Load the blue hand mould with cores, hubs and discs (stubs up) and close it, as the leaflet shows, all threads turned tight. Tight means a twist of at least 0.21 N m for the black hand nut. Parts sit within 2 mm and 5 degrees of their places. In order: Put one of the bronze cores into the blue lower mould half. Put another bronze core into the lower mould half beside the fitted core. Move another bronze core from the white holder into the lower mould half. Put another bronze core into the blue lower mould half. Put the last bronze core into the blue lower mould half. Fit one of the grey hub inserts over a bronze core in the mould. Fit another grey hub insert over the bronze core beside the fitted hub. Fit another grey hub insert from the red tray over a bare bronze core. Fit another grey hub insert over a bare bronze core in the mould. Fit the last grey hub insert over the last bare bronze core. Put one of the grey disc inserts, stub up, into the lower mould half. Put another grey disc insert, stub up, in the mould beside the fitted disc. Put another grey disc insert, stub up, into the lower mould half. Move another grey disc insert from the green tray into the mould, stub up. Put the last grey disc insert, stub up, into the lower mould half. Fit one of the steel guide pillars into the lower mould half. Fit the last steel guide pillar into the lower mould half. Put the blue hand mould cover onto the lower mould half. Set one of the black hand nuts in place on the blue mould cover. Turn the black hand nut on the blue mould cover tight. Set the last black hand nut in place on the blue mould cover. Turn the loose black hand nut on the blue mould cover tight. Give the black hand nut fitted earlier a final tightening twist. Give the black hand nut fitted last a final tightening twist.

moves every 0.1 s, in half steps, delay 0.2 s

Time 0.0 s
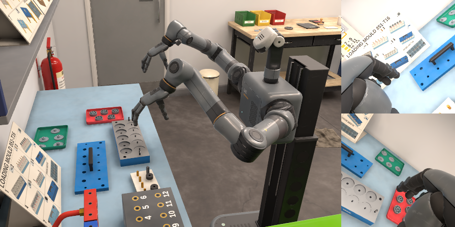C527 R487647651501600500401501484096t517487622i529606624m506607625r482607621e570642709 L487651530500600500599500517096t517513622i529394623m506393625r482393621e568645477

hold
R500494500 L500494500
R500480500e500482500 L500480500e500482500
R500464500e500464500 L500464500e500464500
R502452500e498456500 L502452500e500456500
R502450500e498456498 L502450500e498454502
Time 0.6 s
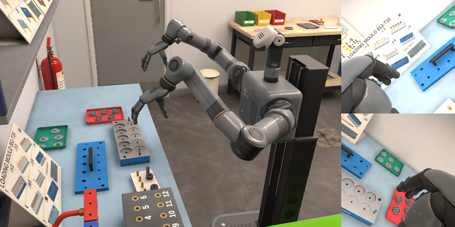C527 R487643651501600500401501484096t517487622i529606624m506607625r482607621e570640709 L487648530500600500599500517096t517513622i529394623m506393625r482393621e568644477

R500460500e498462500 L500460500e500462500
R500468500e502464502 L500468500e502464498
R500478500e506466502 L500478500e504470496
R500490500
